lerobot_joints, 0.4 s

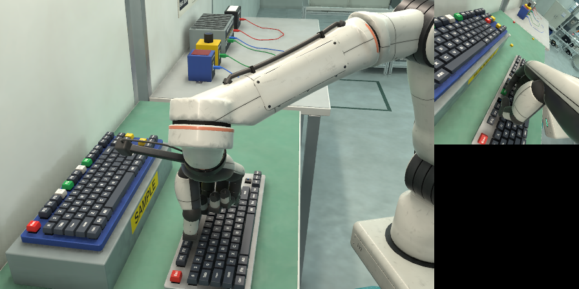R joints -16 18 88 -63 110 94, 594 39 37, 9 7 -99, -32 -94 -10, 7, tips 24 46 154, 25 88 157, 9 61 103, -14 56 91, -31 57 82. Torso joints 322. Camera 680 687 564, -17 -86 -47, -98 20 0
{"j1.pos": -15.9, "j2.pos": 18.5, "j3.pos": 87.6, "j4.pos": -62.8, "j5.pos": 110.3, "j6.pos": 94.4, "grip.pos": 5, "thumb_x.pos": 24.1, "thumb_y.pos": 46.0, "thumb_z.pos": 154.3, "index_x.pos": 24.9, "index_y.pos": 87.9, "index_z.pos": 157.3, "middle_x.pos": 8.8, "middle_y.pos": 61.3, "middle_z.pos": 102.9, "ring_x.pos": -13.8, "ring_y.pos": 56.4, "ring_z.pos": 91.0, "little_x.pos": -31.0, "little_y.pos": 56.6, "little_z.pos": 82.0, "t1.pos": 321.5}

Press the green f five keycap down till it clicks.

{"j1.pos": -15.6, "j2.pos": 18.6, "j3.pos": 87.2, "j4.pos": -61.9, "j5.pos": 110.5, "j6.pos": 93.6, "grip.pos": 5, "thumb_x.pos": 24.2, "thumb_y.pos": 46.1, "thumb_z.pos": 154.3, "index_x.pos": 24.9, "index_y.pos": 87.6, "index_z.pos": 157.1, "middle_x.pos": 9.2, "middle_y.pos": 62.2, "middle_z.pos": 104.8, "ring_x.pos": -13.8, "ring_y.pos": 57.4, "ring_z.pos": 93.0, "little_x.pos": -30.3, "little_y.pos": 55.5, "little_z.pos": 84.4, "t1.pos": 321.5}
